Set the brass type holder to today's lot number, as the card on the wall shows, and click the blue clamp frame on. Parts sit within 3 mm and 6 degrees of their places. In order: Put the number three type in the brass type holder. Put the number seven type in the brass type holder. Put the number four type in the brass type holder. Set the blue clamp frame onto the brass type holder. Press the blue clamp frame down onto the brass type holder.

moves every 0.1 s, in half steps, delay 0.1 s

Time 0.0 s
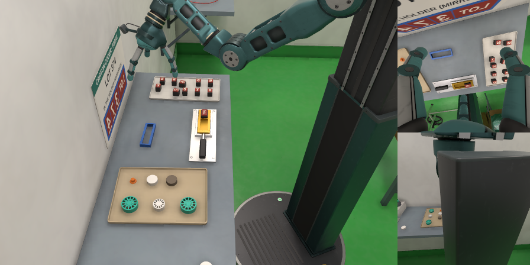C544 R462660496490599502571505570148t500416653i573542653m427542653e530634477

hold
R502500489502500506500t500506500i495497500m505497500
R504502473506500516500t500512500i490494500m510494500
R507516464508500523500t500511500i490494500m510494500
R507534464509500525500t500509500i491495500m509495500
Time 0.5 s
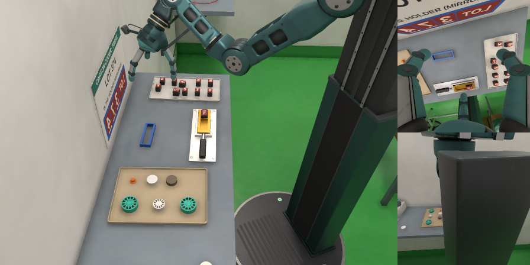C544 R462660492483598505570508571134t500425653i565538653m435538653e533637475

R507546474507500522500t500506500i491495500m509495500
R503548483506500516500t500505500i491495500m509495500
R500536493504500509500t500505500i491495500m509495500
Rt500507500i491495500m509495500
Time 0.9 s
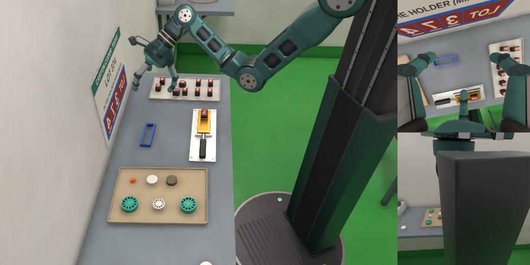C544 R463669488470595510569514571112t500433653i555531653m445531653e543647467

R500504500t500508500i491495500m509495500
Rt500508500i490494500m510494500
Rt500508500i490494500m510494500
Rt500508500i490494500m510494500
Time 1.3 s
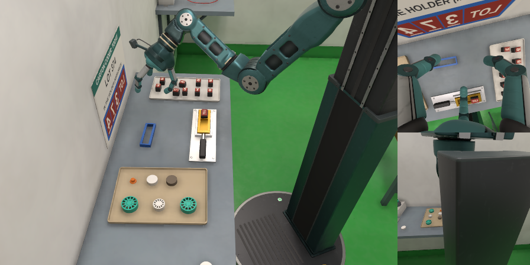C544 R463670488469595510569515571089t500442653i544525653m456525653e545648466

Rt500508500i490494500m510494500 B500500505
Rt500509500i489494500m511494500 B500500512
Rt500512500i489494500m511494500 B500500522
Rt500512500i490494500m510494500 B500500531
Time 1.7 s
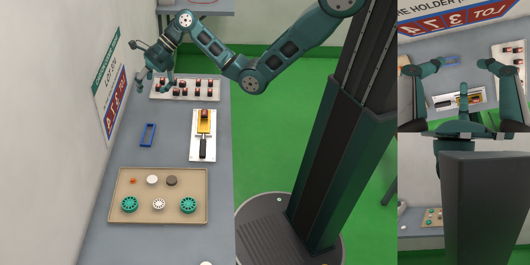C544 R462670485469595510567515572063t500453653i531518653m469518653e544648465

R501498497t500513499i495497499m505497499 B500500540
Rt500513499i496498499m504498499 B500500548
R501500497t500505498i492496497m508496497 B500500555
Rt500516494i476486488m524486488 B500500561
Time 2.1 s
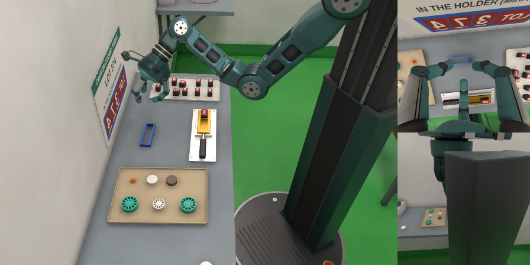C544 R459670468468595506558515580041t500469652i524514652m476514652e543648459

R499500498t500503501i500500501m500500501 B500500567
B500500572
Rt500496503 B500500578
R502500499 B500500582
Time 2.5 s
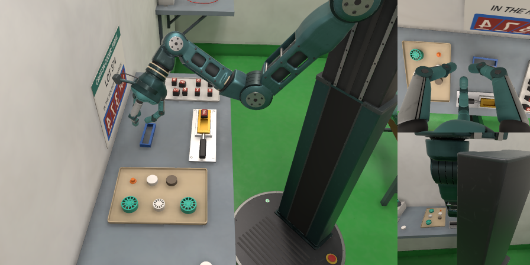C544 R459670440468595500542515590031t500474652i519511652m481511652e543648448

B500500585
R502500499 B500500587
B500500588
B500500589
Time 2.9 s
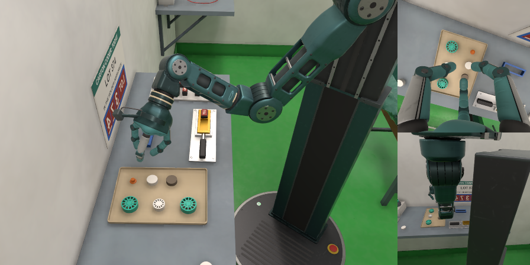C544 R466670406469595492519515597035t500474652i522513653m478513653e545648434

B500500588
B500500586
B500500584
B500500580
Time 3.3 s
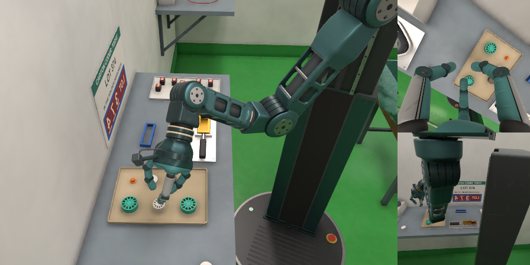C544 R482670374472595485495515599035t500474652i522513653m478513653e552648421

B500500576
B500500571
B500500566
B500500560
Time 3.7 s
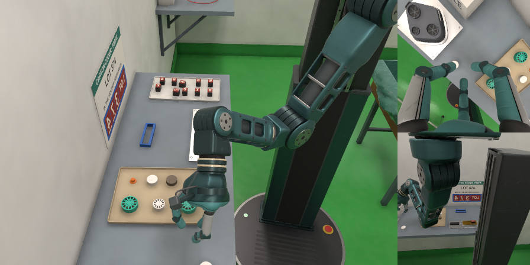C544 R501670350476595479474514595035t500474652i522513653m478513653e560648410

B500500552
R498500501 B500500545
B500500536
B500500528
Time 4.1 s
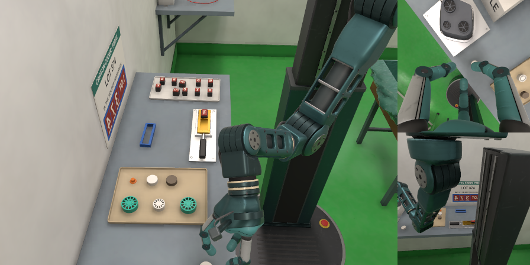C544 R517670336479595476460514591035t500474652i522513653m478513653e567648404

B500500519
R498500501 B500500511
B497500504
R498500501 B490500500
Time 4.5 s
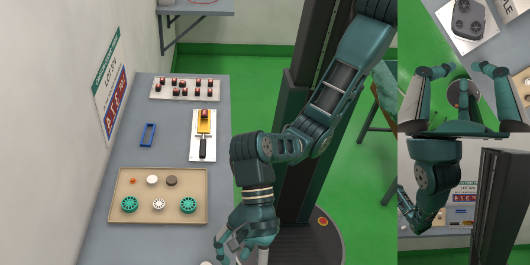C544 R522670332480595475456515589035t500474652i522513653m478513653e570648402

B478500499
B466500499
B454500500
B446500500
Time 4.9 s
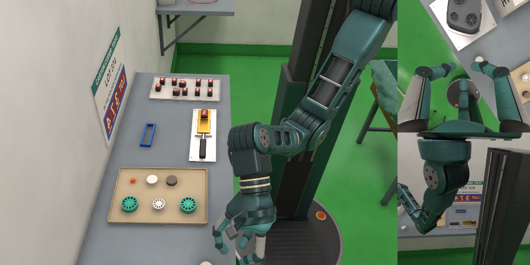C544 R522671342480595475456514589035t500474652i522513653m478513653e569648410

B438500500
R499498503 B433500500
B430500501
B430500501
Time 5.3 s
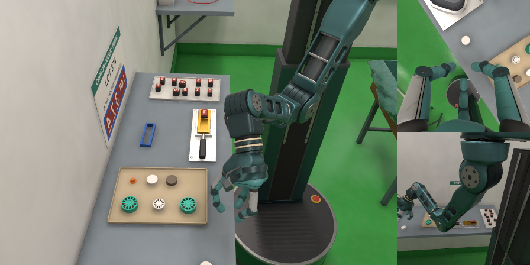C544 R521670368480595475456514589035t500474652i522513653m478513653e569648434

B431500501
B434500500
B439500500
B447500500
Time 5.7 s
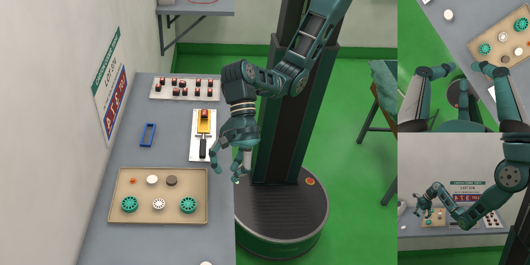C544 R521670396480595474456515589035t500474652i522513653m478513653e569648462

B457500500
B468500500
B479500500
hold
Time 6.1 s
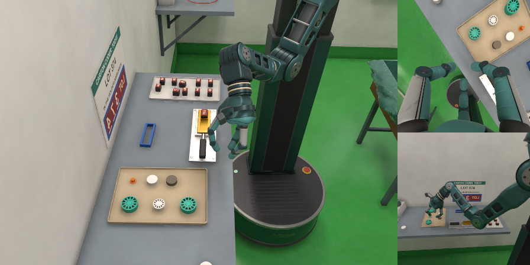C544 R521670413480595474456515588035t500474652i522513653m478513653e568648481

B498500496
B501500488
B500500477
B500500467
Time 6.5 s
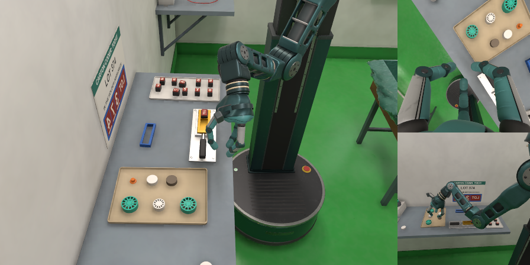C544 R519670415480595475458514589035t500474652i522513653m478513653e568648484

R499498506 B500500458
R498498504 B500500449
R498500501 B500500442
B500500435
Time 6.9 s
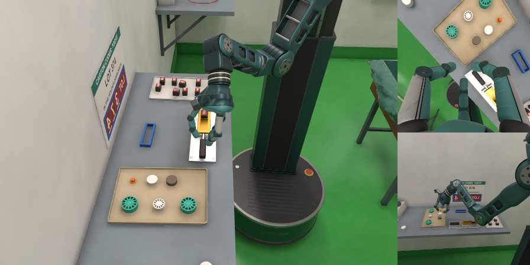C544 R504670427477595478469515594035t500474652i522513653m478513653e562648488

B500500429
R499500503498502501500 B500500423
B500500419
B500500416
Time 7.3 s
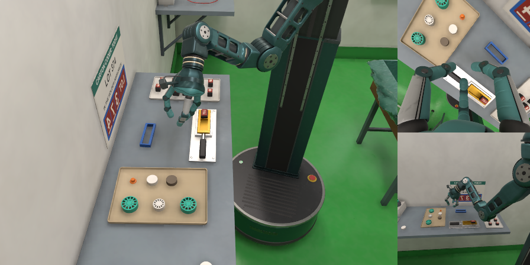C544 R485670449472594483489515598035t500474652i522513653m478513653e554648496

B500500414
B500500413
B500500413
B500500414
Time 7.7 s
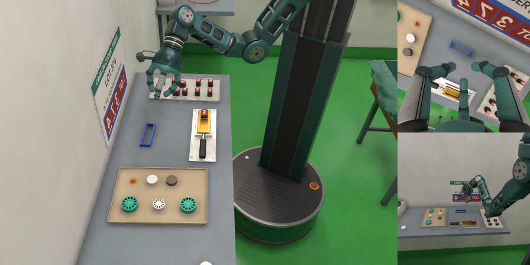C544 R468670479469594490514515598035t500474652i522513653m478513653e547648509

B500500416
B500500419
B500500423
B500500429
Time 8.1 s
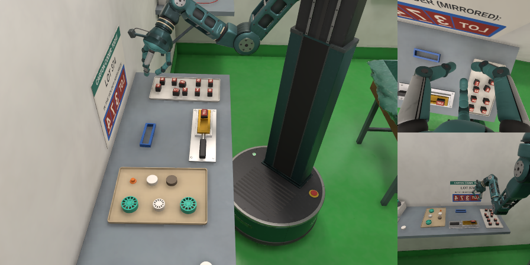C544 R459670512467594497536515592035t500474652i522513653m478513653e543648522

B500500436
B500500443
B500500451
R499500498 B500500459
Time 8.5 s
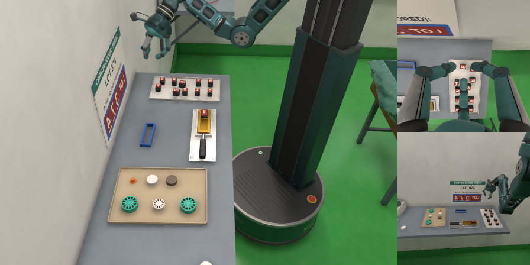C544 R457670538467594503552515584035t500474652i522513653m478513653e542648533

B500500468
R501500497 B500500477
R501500497 B500500488
R499500496500498500500
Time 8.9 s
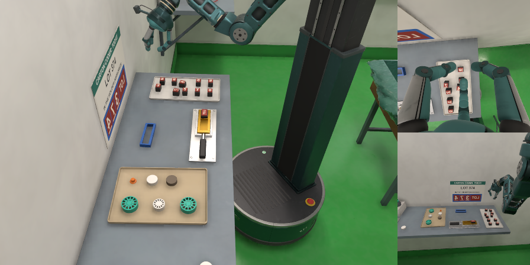C544 R458670550467594506559515579035t500474652i522513653m478513653e542648539

hold
hold
hold
hold
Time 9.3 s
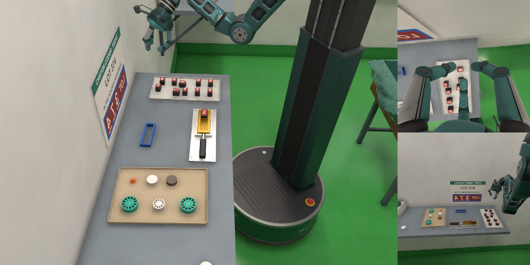C544 R458670549467594506558515580035t500474652i522513653m478513653e542648539

R506488484498500494500
R510480464497502485500
R513504448496502476500
R515542444494502470500
R514572452493502468500
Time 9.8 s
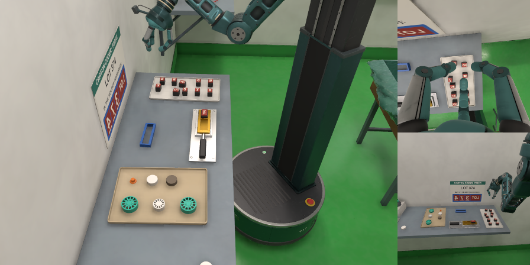C544 R460669543476597504560511579036t500474652i522513653m478513653e539647537

R510582464494502473500
R506582479497502481500
R504574485498500487500
R503560491499500491500
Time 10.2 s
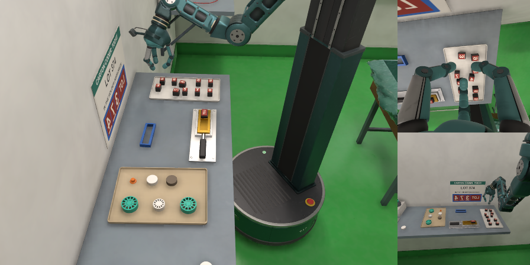C544 R463684536495600501563502578036t500474652i522513653m478513653e538646534

R503546493498500494500
R501526497
hold
hold
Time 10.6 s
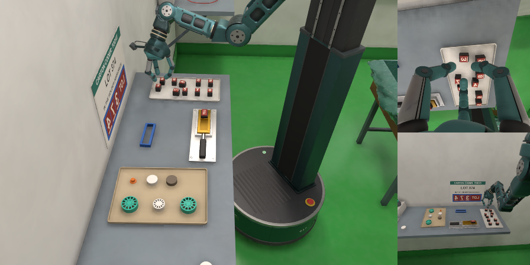C544 R463694534500600500563500578036t500474652i522513653m478513653e538646534

hold
hold
R498520501
R497538502
R497550502
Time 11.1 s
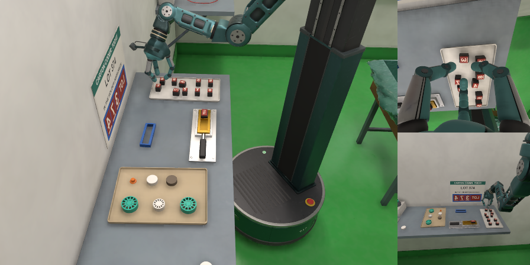C544 R463695534500600500563500578036t500474652i522513653m478513653e538646534

R494548502
R496540501
R498528501
R500516500
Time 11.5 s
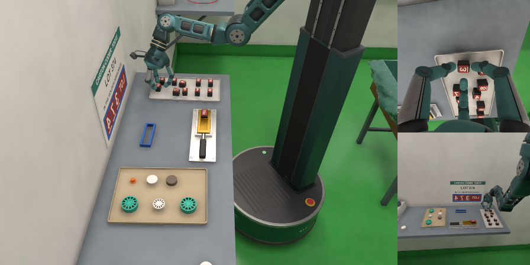C544 R462705534500600500563500578036t500474652i522513653m478513653e537646534

hold
hold
hold
Rt500505500i495497500m505497500
hold
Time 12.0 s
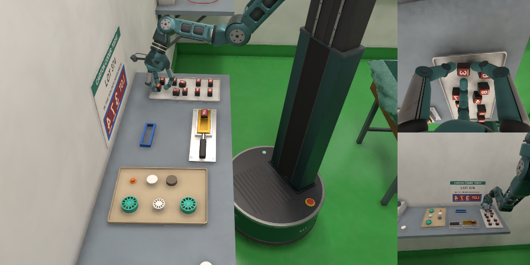C544 R462707534500600500563500578036t500474652i522513653m478513653e537646534

Ri495497500m505497500
Rt500499500i499500500m505497500
Ri500500499m505497500
Rm505497500
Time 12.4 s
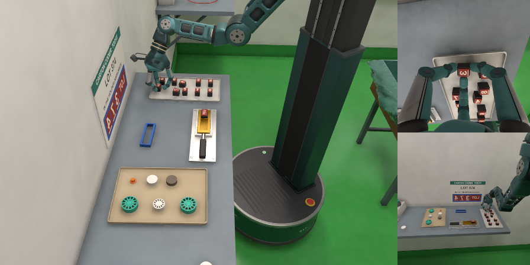C544 R462707534500600500563500578027t500476653i520511654m483510653e537646534

Rm505497500
Rm505497500
Rm505497500
Rt500501500m502499499
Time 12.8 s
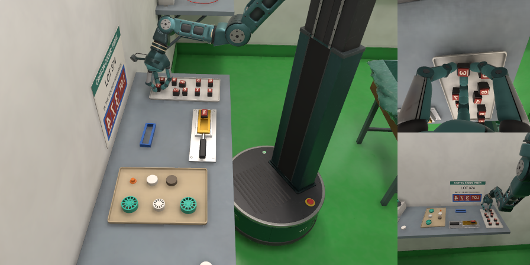C544 R462707534500600500563500578024t500475653i520512653m489507653e537646534

Rt500505498i494497497m506497496
Rt500507498i492495497m507496495
Rt500508497i490494496m508495495
Rt500508497i490494496m509495495
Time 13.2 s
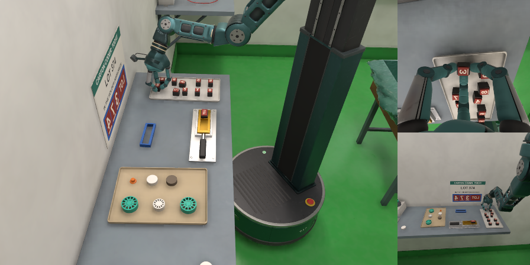C544 R462707534500600500563500578020t500477652i519511652m492505652e537646534

Rt500509496i489494495m510494494
hold
Ri488493494
R500488500
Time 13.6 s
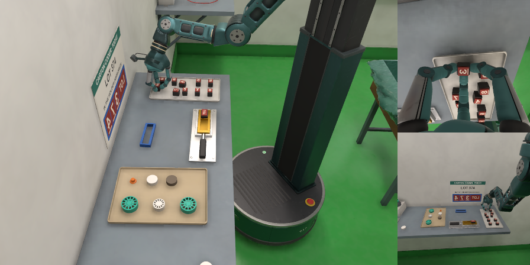C544 R462707534500600500563500578018t500478652i518511652m493504651e537646534

R500466500t500509496m510494494
R503454498502490506500t500510496
R507458493503470515500i487493494
R514468488507452524500t500511496i486492493
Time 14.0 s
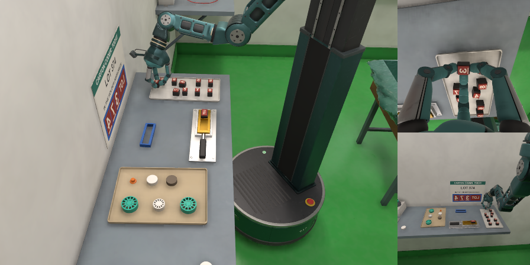C544 R462701534498600500561501579017t500478652i518511652m494503651e538647534

R518476483510442529500t500512495i485491492m510494494
R522482478513438530500
R521486474516436530500i484491492
R523490473517438529500
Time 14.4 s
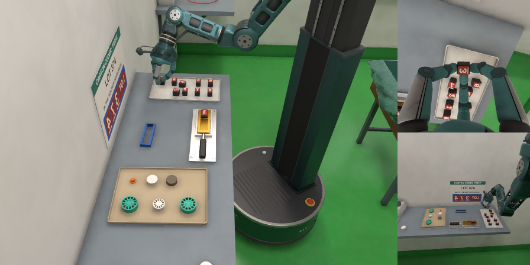C544 R465696531479598503527503596017t500478652i518510652m494503651e545651532

R524492474522438529500
R524494474526438528500
R523494473528440527500
R523496473529440526500
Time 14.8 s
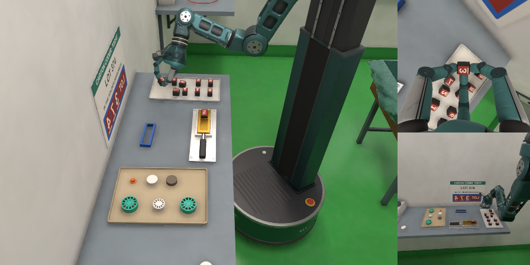C544 R469694526457590503483489598017t500478652i518510652m494503651e554655529

R521496474533442524500
R523498473536442524500
R523498473537442523500
R524498474539444519500i485490491m509495494
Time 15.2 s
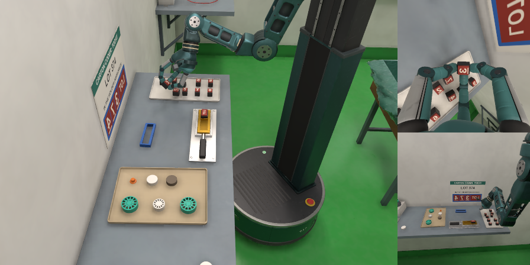C544 R473693520441581501450463578017t500478652i518510652m494503651e562657526

R521496474541446518500i485490491
R523498473544446516500t500513494i485490491
R523500473546446515500i485490492
R523498473548446514500t500511495i487490493m507496496
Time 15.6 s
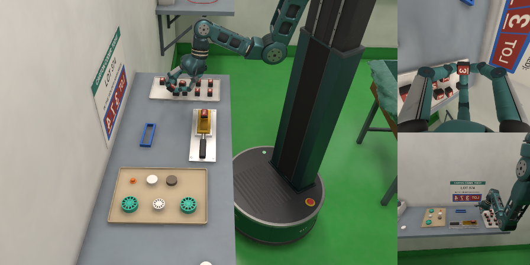C544 R478692515431572498433437540016t500478652i518510651m494503651e569659524

R523498473547446512500t500513495i485489492m509495495
R523498473548448507500i485489492
R522500471549448506500i485489492
R522500471550448503500t500513494i485489491
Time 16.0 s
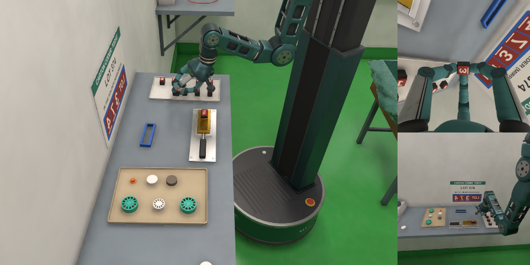C544 R482692509427568494433426490017t500478652i518510652m494503651e575660522

R522500471549448501500i485489492
R523500473548448497500i485489492m508495495
R523500473547446495500i485489491
R520500472548446492500i485489491
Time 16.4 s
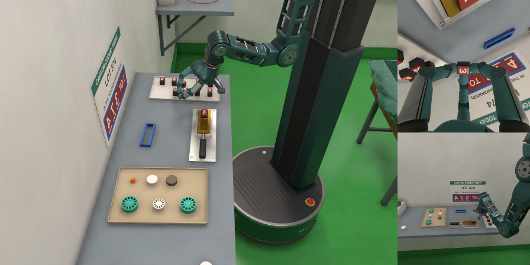C544 R487692504429570491446438443016t500478652i518510652m494503651e577660521

R520500472547446491500i485488491
R520502472545446489500i485488491
R522502471544446487500i485488491
R521500469543444486500i485488491
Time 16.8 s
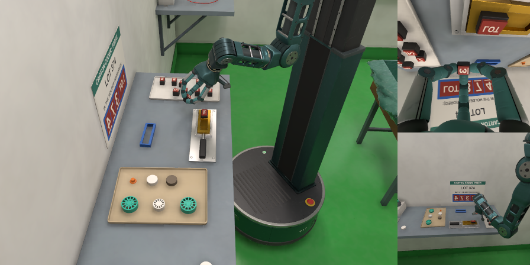C544 R491692498438578489472465411016t500478652i518510652m494503651e577660520

R521500469539442483500t500511495i488490493m505497497
R520502472538442482500t500509496i490491494m503498498
R520504472537442480500i490491494
R521504469536442478500i490491494
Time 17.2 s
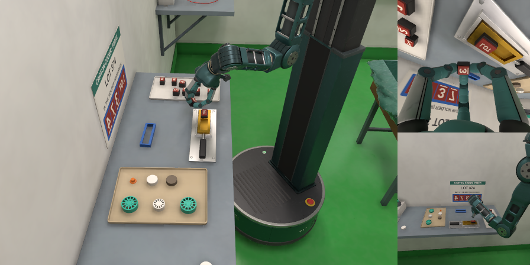C544 R496693492451587491509494401017t500478652i518510652m494504651e576660518

R521504469534442475500i490491494
R522506468531440474500i490491494
R522508468528440474500i490491494
R522508471527444475500i490491494
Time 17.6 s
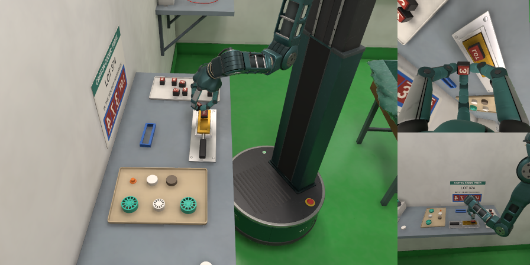C544 R501694486469595497549513414017t500478652i518510652m494504651e574659515

R520508472522450476500i490491494
R518508476517458479500i490491494
R513508479513466484500i490490494
R510506486508478490500i490490494
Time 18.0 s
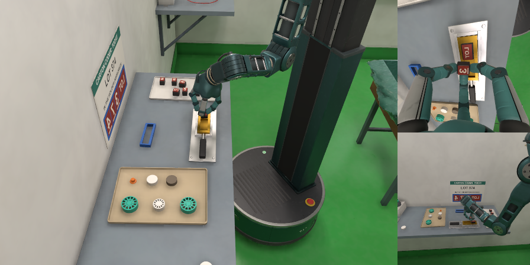C544 R505696480486599505578514439017t500478652i518510651m494504651e572659512

R506504494504490495500i490490494
Ri490490494
Ri490490494
Ri490490494
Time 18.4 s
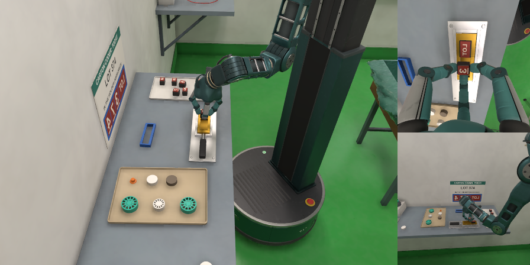C544 R507696479490599508584513448017t500478652i518510651m494504651e572658511

R500502500500500500500i490490494
R501508497504500499500t500510495i490490494
R501516497i490490494
R502520499i490490494
R499520503i490490494
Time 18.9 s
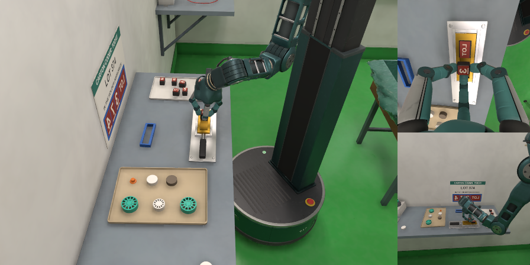C544 R507698478490599509584513448017t500478652i518510651m494504651e571658511

R501516504i490490494
R500510507i490490494
R502506506i490490494
R501504504i490490494
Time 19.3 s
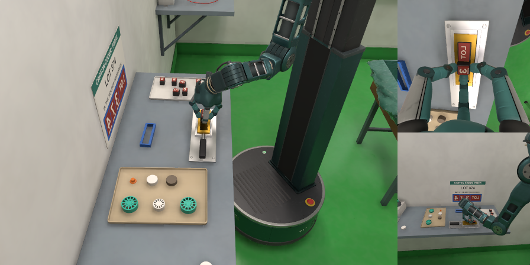C544 R507701479490599509584513448017t500478651i518510651m494504651e572659512

R500504500i490490494
R500504500i490490494
R502502499i490490494
R503502501502500499500i490490494
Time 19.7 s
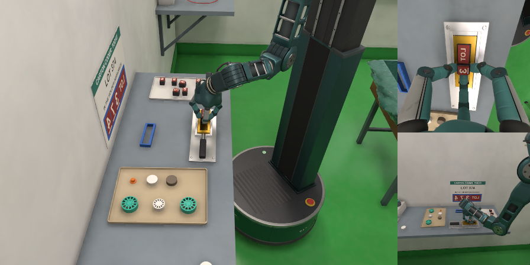C544 R507702480490599509584513448017t500478651i518510651m494504651e572659512

R500502500501500494500i490490494
R497504499499500491500i490490494
R496504501498500489500i490489494
R497504502501500490500i490489494
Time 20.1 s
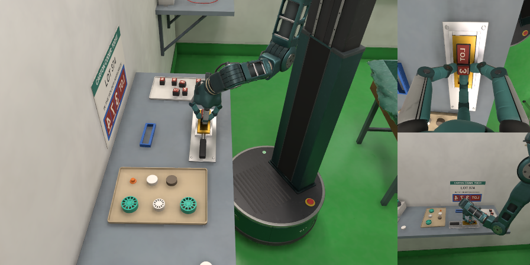C544 R507703480493599509585511448017t500478651i518510651m494504651e571658511

R498502501500500493500i490489494
R500502500i490489494
R500502500i489489494
Ri489489494
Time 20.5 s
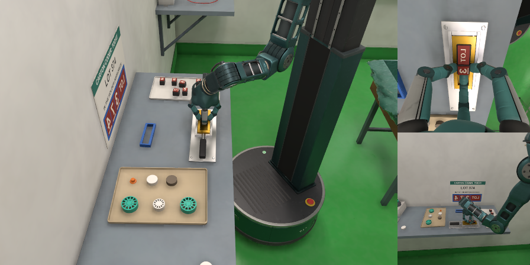C544 R507704480498600509585506448017t500478651i518510651m494504651e570658510

Ri490489494
Ri490489494
Rt500505498i495494497m502499499
Rt500499500i499500500m501500500
R500498500i501500500m499501500
Rt500499500i501501500m498501500
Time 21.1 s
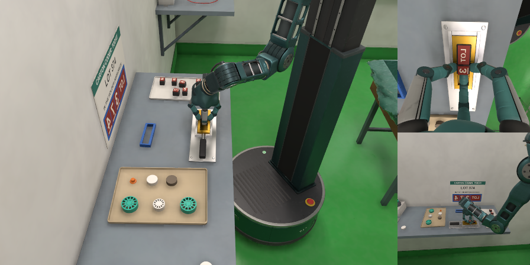C544 R507704480498600509585506448019t500476652i519511652m493504651e570658510

Rt500499500i501501500
hold
R500490500
R500476500
